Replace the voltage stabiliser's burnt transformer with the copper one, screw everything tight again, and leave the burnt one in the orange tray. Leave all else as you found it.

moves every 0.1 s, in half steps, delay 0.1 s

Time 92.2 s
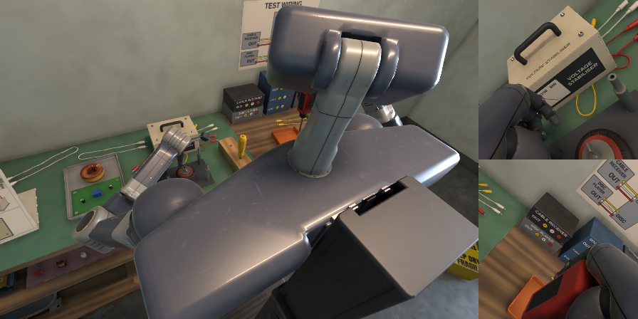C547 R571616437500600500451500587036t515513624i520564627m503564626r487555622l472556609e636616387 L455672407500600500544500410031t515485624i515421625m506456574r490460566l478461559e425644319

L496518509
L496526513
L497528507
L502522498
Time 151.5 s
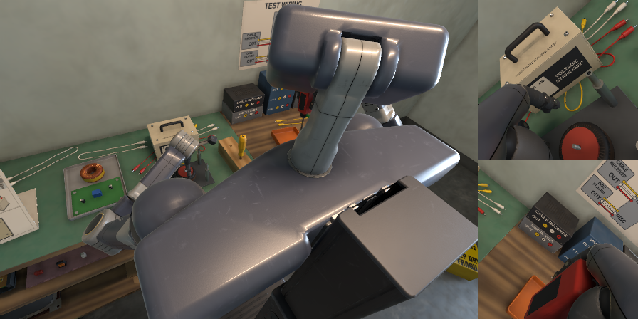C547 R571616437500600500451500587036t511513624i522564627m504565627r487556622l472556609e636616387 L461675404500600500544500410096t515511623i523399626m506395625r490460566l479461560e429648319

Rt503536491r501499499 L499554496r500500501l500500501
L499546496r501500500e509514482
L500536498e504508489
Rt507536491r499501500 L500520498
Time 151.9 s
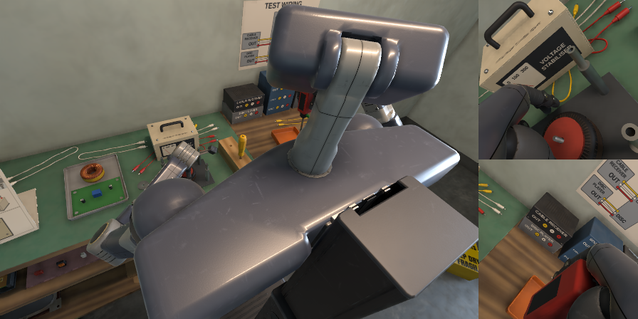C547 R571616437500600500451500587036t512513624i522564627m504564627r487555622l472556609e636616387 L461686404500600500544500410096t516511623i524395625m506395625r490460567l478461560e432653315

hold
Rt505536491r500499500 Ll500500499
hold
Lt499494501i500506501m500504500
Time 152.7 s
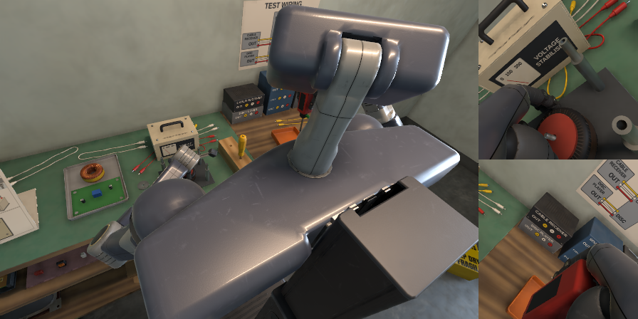C547 R571616437500600500451500587036t514513624i522564627m504564627r487555622l472556609e636616387 L462689404500600500544500410091t515508624i523403625m506401625r491460566l478461559e432653314

L498500498i500505500m500505500
Lt500501500m500505500
Li500504500m500505500
Li500505500m500505500
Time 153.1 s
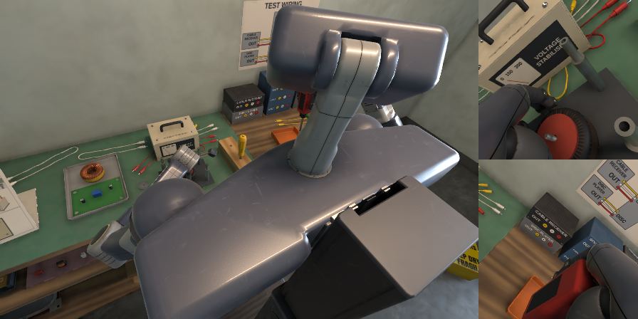C547 R571616438500600500451500587036t514513624i522564627m504564627r487555622l472556609e636616387 L461689404500600500544500410086t515508624i523408625m506407625r491460566l478461559e432653314

Li501500500m500505500
Lt500496501i500501500m500502500
Rt505536491i498478491 Lt500484503i500507500m500506499r499500498l501500499
Lt501471503i499514500m500513498r500500497l501500497
Lt501463501i499518500m500518497r500500497
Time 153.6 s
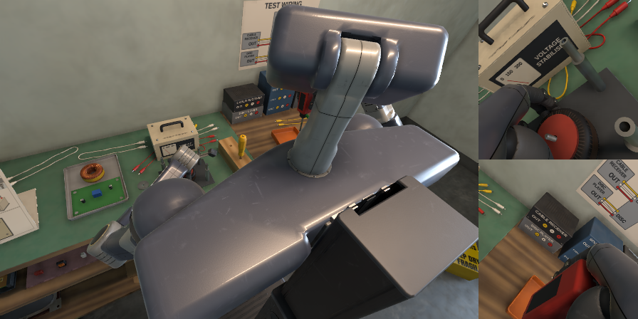C547 R571616438500600500451500587036t515513624i521564627m504564627r487555622l472556609e636616387 L461689404500600500544500410079t515504625i524410625m506410625r490460566l479461559e432653314

Rt506537491r500502501 Lt501467500i498518499r500500497l501500497
Lt501468499i498521499m500520497r500500497
Lr500500497l500500498
Lr500500497l500500498
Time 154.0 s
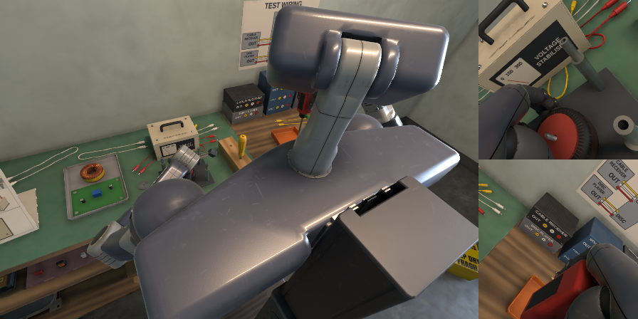C547 R571616437500600500451500587036t519513624i520565626m503563626r487556622l472556609e636616387 L461689404500600500544500410073t515498626i524410625m506411625r490460561l479461555e432653314

Rt499536490i500476491r500499499 Ll500500498
L499496496500500500500r500499497l500499498
Rt501536491r500501500 L500484498
L500468498
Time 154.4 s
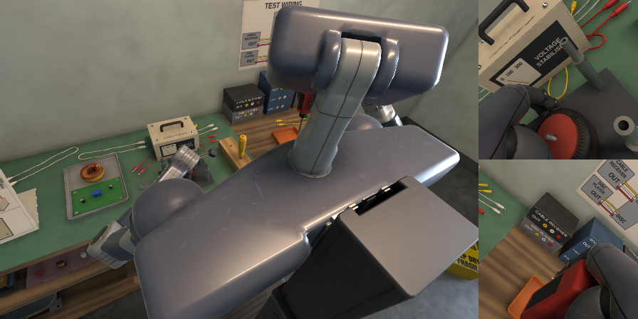C547 R571616438500600500451500587036t518513624i520564626m503563626r487556622l472556609e636616387 L461689404500600500544500410073t515499626i524411626m506411625r491460558l479461553e432653314

L500452498r499499499l500499499
L500442498
Rt499536490r500498499 L500436498
Rt501536490i500477491r499500500 L500430498r500499499l500499499e481470526
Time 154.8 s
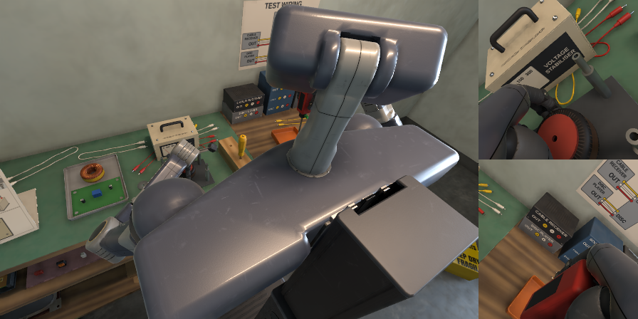C547 R571616437500600500451500587036t518513624i520564626m503563626r487557622l472556609e636616387 L461679404500600500544500410073t515499626i524411626m506412626r490459557l478459552e430650318

L499422496e480464531
Rt499536490r501499500 L497412495e482462534
L492410491500496500500e482462532
L485416485500492500500e483462528
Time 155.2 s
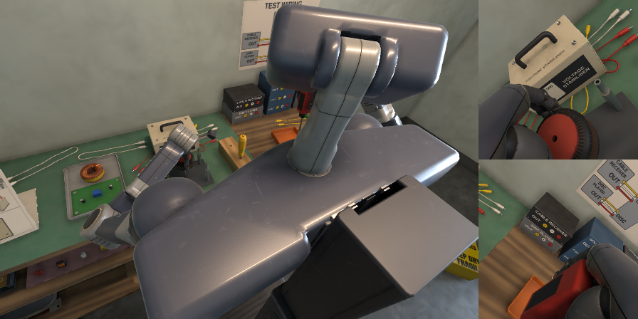C547 R571616438500600500451500587036t516513624i521564626m504564626r487556622l472556609e636616387 L461662404500600500544500410073t515499626i524411626m506412626r490458556l478458551e427642325

Rt503536491r499500500 L475428477500486500500e483468518
L465442470500480500500e485476505
L458458462500474500500e484486491
Rt501536491r501499500 L450474455500470500500e485498478
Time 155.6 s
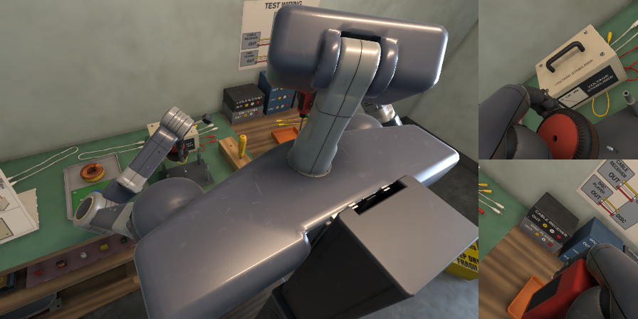C547 R571616438500600500451500587036t516513624i521564626m504564627r487556622l472556609e636616387 L456650400500600500553500415073t515499626i524411626m506412626r490458556l478458551e424638327

L443486450500466500500e483496469
L440492447500464500500e471482457
Rt503536491r499501500 L438494447498464500500e462466453
L438496447498464500500e461458449
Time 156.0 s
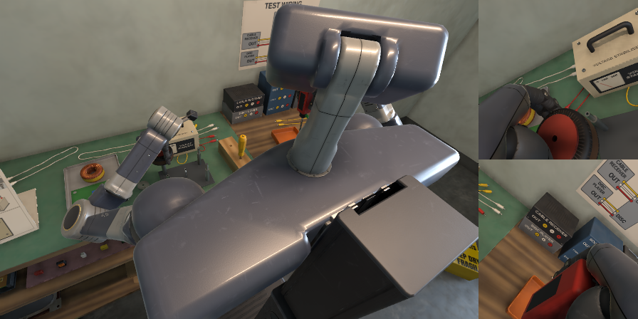C547 R571616438500600500451500587036t515513624i521564626m504564627r487555622l472556609e636616387 L444647390500600501572500431073t515499626i524411626m506412626r490458556l478458551e420636319

Rt501536491r500499499 L440494447500464500500e467458446
L440494445500464500500e470458443
L440494445500464500500e474454444
L440494447498464500500e477450446
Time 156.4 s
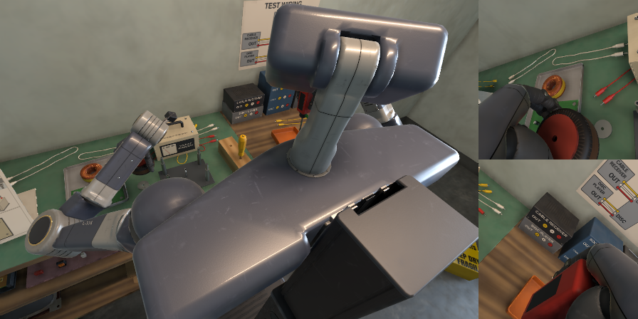C547 R571616437500600500451500587036t515513624i521564626m504564627r487555621l472556609e636616387 L430647379500600501588500453073t515499626i524411626m506412626r490458556l478458551e413627307

L439494449498464500500e481448447
L439496449500464500500e484448442
L443498448500464500500e489448447
L445502450500466500500e495448454
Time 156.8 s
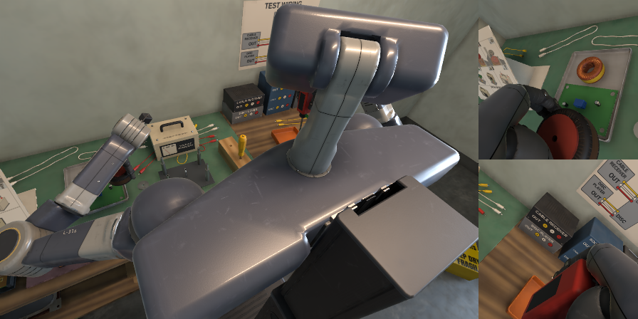C547 R571616437500600500451500587036t515513624i521564626m504564627r487555621l472556609e636616387 L417647368500600500598500479073t515499626i524411626m506412626r490458556l478458551e409616294

L451514457500470500500e498450458
L458528462500474500500t500468499r500499500e501460465
L467546468500478502500e503488477
L477562476500484502500e505518485
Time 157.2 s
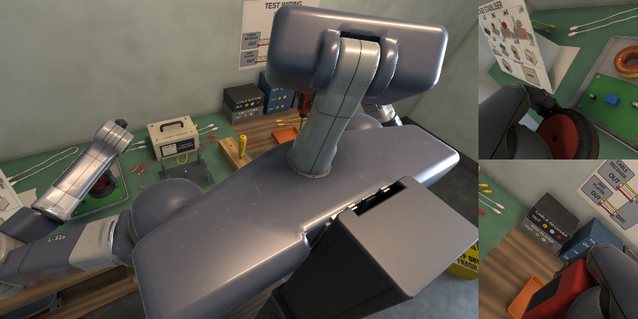C547 R571616437500600500451500587036t515513624i521564626m504564627r487555621l472556609e636616387 L406651358501600500600499502073t515499626i524411626m506412626r490458556l478458551e408607284

L485576485500492500500e508538490
Rt503536491 L492586489e509540496
L497586495e510542498
L502578498e509538504
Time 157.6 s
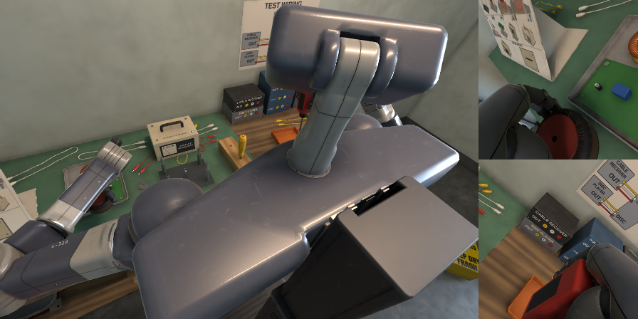C547 R571616437500600500451500587036t515513624i521564626m504564627r487555621l472556609e636616387 L401672355500600500599500510073t514499626i524412626m506412626r490457556l478458551e411616281

L502566498e511540504
L502556498
L502540498
L502526498
